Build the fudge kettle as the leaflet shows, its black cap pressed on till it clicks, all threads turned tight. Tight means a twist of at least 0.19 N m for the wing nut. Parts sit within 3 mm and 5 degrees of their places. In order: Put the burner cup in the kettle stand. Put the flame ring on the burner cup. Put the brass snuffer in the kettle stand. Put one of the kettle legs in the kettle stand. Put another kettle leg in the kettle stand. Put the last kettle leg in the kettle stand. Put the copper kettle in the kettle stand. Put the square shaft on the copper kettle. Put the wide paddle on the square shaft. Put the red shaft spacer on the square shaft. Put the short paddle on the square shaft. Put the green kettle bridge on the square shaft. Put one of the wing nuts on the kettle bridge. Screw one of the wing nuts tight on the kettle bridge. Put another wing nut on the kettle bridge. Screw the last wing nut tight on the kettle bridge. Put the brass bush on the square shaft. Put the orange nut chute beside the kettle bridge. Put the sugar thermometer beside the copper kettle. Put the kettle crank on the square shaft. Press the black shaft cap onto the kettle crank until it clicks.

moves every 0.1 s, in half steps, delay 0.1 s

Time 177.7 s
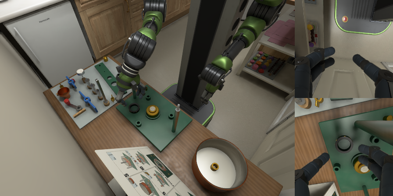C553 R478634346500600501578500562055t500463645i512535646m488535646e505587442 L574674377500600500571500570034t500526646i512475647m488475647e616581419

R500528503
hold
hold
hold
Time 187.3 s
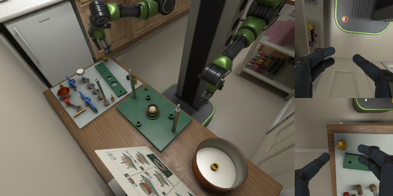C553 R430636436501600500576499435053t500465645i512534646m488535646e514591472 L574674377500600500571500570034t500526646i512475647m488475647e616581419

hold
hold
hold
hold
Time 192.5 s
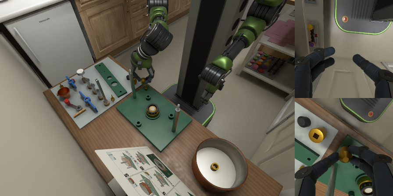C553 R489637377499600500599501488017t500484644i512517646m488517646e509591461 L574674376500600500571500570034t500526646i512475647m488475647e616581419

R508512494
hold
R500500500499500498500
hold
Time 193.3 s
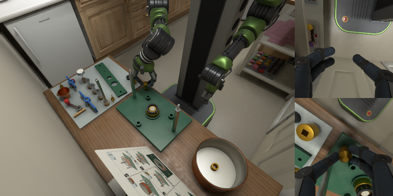C553 R491640375501600500599499489017t500483644i512517646m488517646e509591459 L574674377500600500571500570034t500526646i512475647m488475647e616581419

R498514501
R498516501
R501518502
R501522502
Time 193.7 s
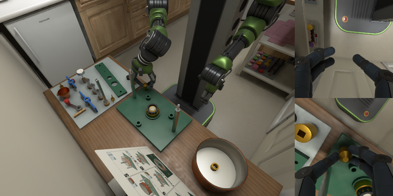C553 R490642375505600499599495489017t500484644i512517646m488517646e509591459 L574674377500600500571500570034t500526646i512475647m488475647e616581419

R501526502
R500520500
hold
hold
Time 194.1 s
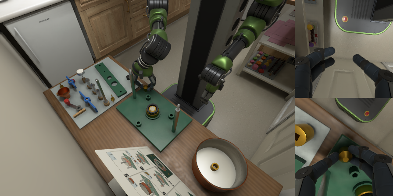C553 R490646375505600500599495489017t500484644i512517646m488517646e509591459 L574674377500600500571500570034t500526646i512475647m488475647e616581419

hold
Rt500506498i500494498m500494498
Rt500501500i500499500m500499500
Rt500498500i500501500m500502500
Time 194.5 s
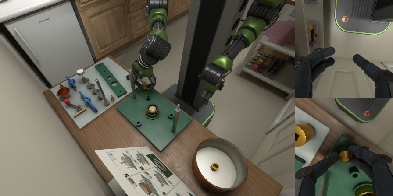C553 R490646375505600499599495489017t500483644i512517646m488518646e509591459 L574674377500600500571500570034t500526646i512475647m488475647e616581419

R500500503t500497500i500503500m500503500
Rt500496500i500504500m500504500
Rt500495500i500506500m500505500
Rt500495501
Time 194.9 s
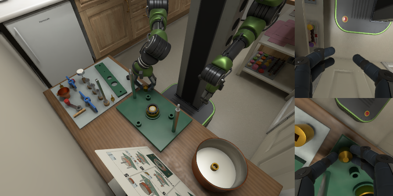C553 R490646375505600499599495489024t500479644i512521647m488521646e509591459 L574674377500600500571500570034t500526646i512475647m488475647e616581419

Ri500503500
hold
Rt500499500
R500484500t500499500
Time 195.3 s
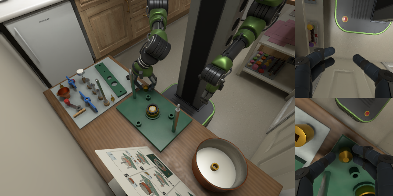C553 R490646375505600499599495489032t500475645i512524647m488524646e509591459 L574674377500600500571500570034t500526646i512475647m488475647e616581419

R500458500
R485436507500494500500
R457430521501486502500
R425440529500478503500
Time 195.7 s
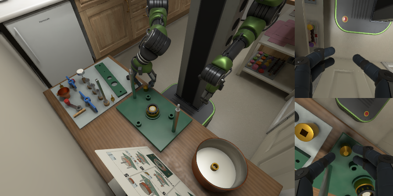C553 R489639375505600499599495490033t500475645i512525647m488524646e509591459 L574674376500600500571500570034t500526646i512475647m488475647e616581419

R397456524500478506500
R383472510500480506500
R377480491501484504500
R377484473500486503500
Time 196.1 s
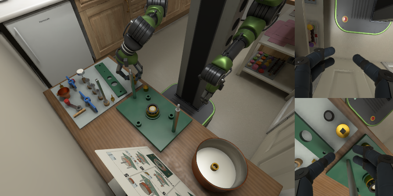C553 R472632378503600500600497503033t500475645i512525647m488524646e508591462 L574674377500600500571500570034t500526646i512475647m488475647e616581419

R378486461498490504500
R380488455498490504500
R382488453498490504500
R392488455500490503500
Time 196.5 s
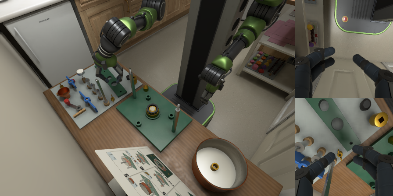C553 R451630372502600500600498510033t500475645i512525647m488524646e503590453 L574674376500600500571500570034t500526646i512475647m488475647e616581419

R407490461500492503500
R434492472500494503500
R464496486
R486496496
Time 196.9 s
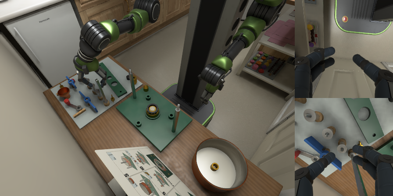C553 R436628365501600500599499514033t500475645i512525647m488524646e495587443 L573674376500600500571500570034t500526646i512475647m488475647e616581419

R498498501498498501500
hold
hold
R503520500
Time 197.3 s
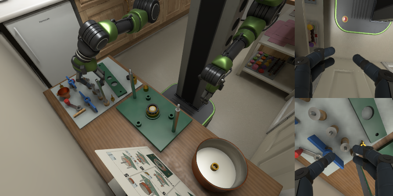C553 R435628365500600500599500515033t500475645i512525647m488524646e494586442 L574674377500600500571500570034t500526646i512475647m488475647e616581419

R503540500
R503560500
R503564500498500501500
R503558500
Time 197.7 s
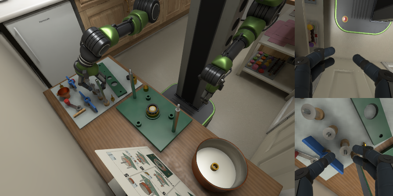C553 R435635365500600500599500515033t500475645i512525647m488524646e495586442 L573674376500600500571500570034t500526646i512475647m488475647e616581419

R501544502
R501526502
hold
hold
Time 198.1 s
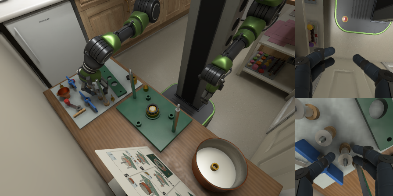C553 R435643365500600499599500515033t500475645i512525647m488524646e495587443 L574674377500600500571500570034t500526646i512475647m488475647e616581419

hold
hold
hold
Rt500504500i500495500m500496500
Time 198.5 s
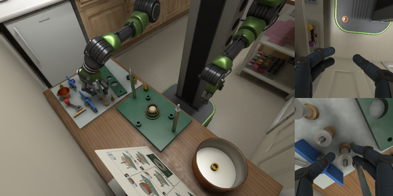C553 R435643365500600499599500515033t500475645i512525647m488524646e495587443 L574674376500600500571500570034t500526646i512475647m488475647e616581419

Rm500495500
Rt500505500i500495500
Rt500505500i500495500m500495500
Rt500504500i500495500m500495500
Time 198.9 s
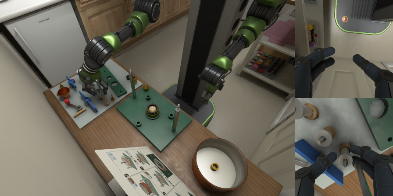C553 R435643365500600499599500515024t500479645i512520647m488520646e495587443 L574674376500600500571500570034t500526646i512475647m488475647e616581419

Rt500505500i500495500m500495500
Rt500505500i500494500m500495500
Ri500494500m500495500
Rt500505500m500495500
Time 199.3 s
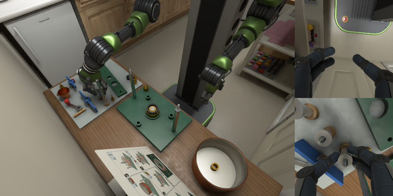C553 R435643365500600499599500515012t500485645i512514647m488514647e495587443 L574674376500600500571500570034t500526646i512475647m488475647e616581419

Rt500502499i500498499m500499499
Rt500507497i500495497m500495498
Rt500512494i500490495m500491496
R500494503t500513494i500489496m500489496
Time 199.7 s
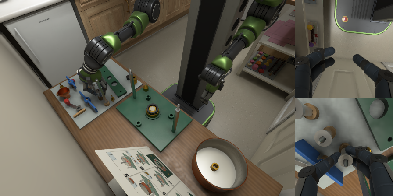C553 R435643365500600499599500515007t500488645i512511646m488512646e495587443 L573674376500600500571500570034t500526646i512475647m488475647e616581419

R500476503
R501450502i500492497
R502418499
R504392499m500489496
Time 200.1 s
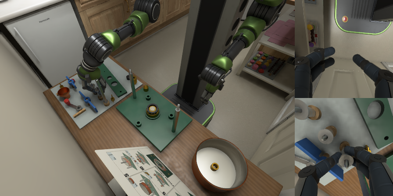C553 R435638365500600499599500515004t500489644i512509646m488511646e495587443 L574674376500600500571500570034t500526646i512475647m488475647e616581419

R507374496
R512364492
R520362486
R529364478
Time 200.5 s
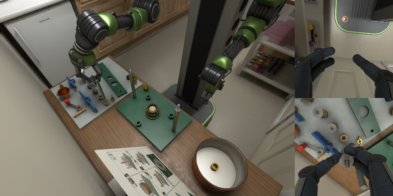C553 R436617364500600499599501515004t500489644i512509646m488511646e494586441 L574674377500600500571500570034t500526646i512475647m488475647e616581419

R547374466
R565390453500498500500
R585426436
R599462424502498499500
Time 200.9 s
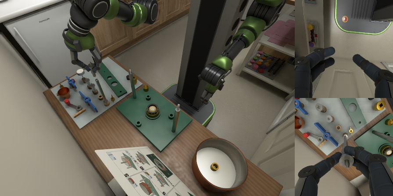C553 R444596357499600499599501516004t500489644i512509646m488511646e492582432 L573674376500600500571500570034t500526646i512475647m488475647e616581419

R606504418
R605534419
R599562424
R589580432
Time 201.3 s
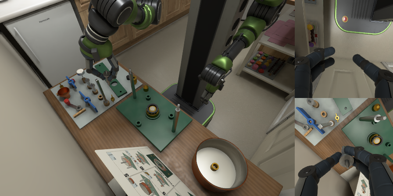C553 R462597343500600500599500516004t500489644i512509646m488511646e497579423 L574674376500600500571500570034t500526646i512475647m488475647e616581419

R583592437
R579600441497502500500
R573606446
R563612454
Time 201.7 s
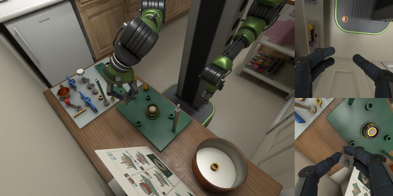C553 R476613332500600500599500516004t500489644i512509646m488511646e503577419 L574674376500600500571500570034t500526646i512475647m488475647e616581419

R542608469
R522596486m500488495
R506562498
hold
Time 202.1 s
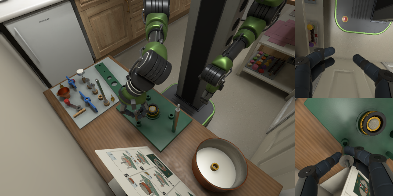C553 R483631326500600500599501515004t500489644i512509646m488511646e506575415 L574674376500600500571500570034t500526646i512475647m488475647e616581419

hold
R500500503
hold
hold
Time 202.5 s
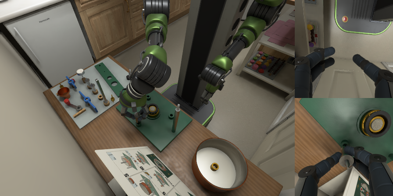C553 R483634326500600499599500515004t500489644i512509646m488511646e506575416 L574674376500600500571500570034t500526646i512475647m488475647e616581419

R498500504501502489500
R498504504501502483500
R495510504501502483500
R498514504
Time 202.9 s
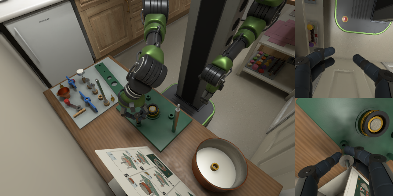C553 R483634326506600500599494515004t500489644i512509646m488511646e505575415 L574674376500600500571500570034t500526646i512475647m488475647e616581419

R500516503
R500516503
R500520503
R500524503
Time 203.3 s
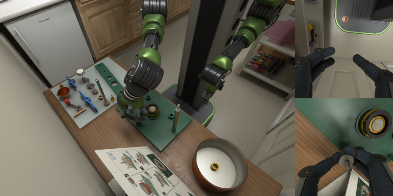C553 R483637326509600500599492514004t500489644i512509646m488511646e504575415 L574674376500600500571500570034t500526646i512475647m488475647e616581419

R500520503
hold
hold
hold
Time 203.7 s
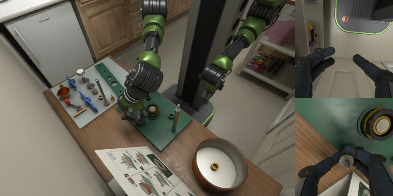C553 R483641326508600500599492514004t500489644i512509646m488511646e504574415 L574674376500600500571500570034t500526646i512475647m488475647e616581419

hold
hold
hold
R501498504t500510496i500493497m500487494
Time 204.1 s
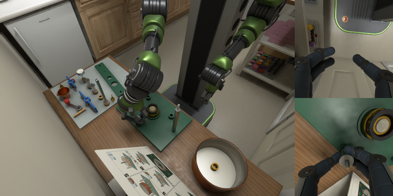C553 R483641326508600500599492514004t500489644i512509646m488511646e504574415 L574674376500600500571500570034t500526646i512475647m488475647e616581419

hold
hold
hold
R500500503t500505498i500497499m500494497
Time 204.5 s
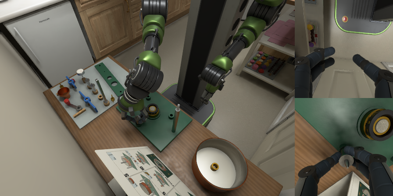C553 R483641327508600500599492514004t500489644i512509646m488511646e504575415 L574674376500600500571500570034t500526646i512475647m488475647e616581419

Rt500501500i500499500m500500501
Rt500499500i500502500m500502500
Rt500497500i500503500m500503500
Rt500496500i500504500m500503500
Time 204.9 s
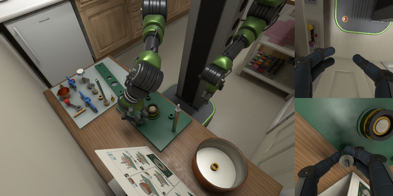C553 R483641327508600500599492514007t500487644i512510646m488513646e504575415 L574674376500600500571500570034t500526646i512475647m488475647e616581419

Rt500491500i500511500m500508500
Rt500489501i500514501m500511500
Ri500511501m500509500
Rm500505500
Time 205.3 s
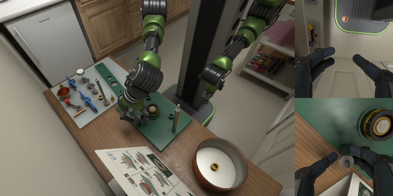C553 R483641327508600500599492514026t500478645i512521646m488521646e504575415 L574674376500600500571500570034t500526646i512475647m488475647e616581419

Ri500502500
R500480503
R500452503
R495420507
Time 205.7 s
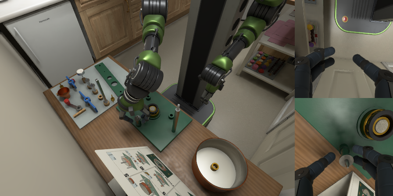C553 R483639327508600500599492514032t500475645i512524647m488524646e504575415 L574674376500600500571500570034t500526646i512475647m488475647e616581419

R486400514500498500500
R466394531501498502500
R442398549500498503500
R425408566501498504500
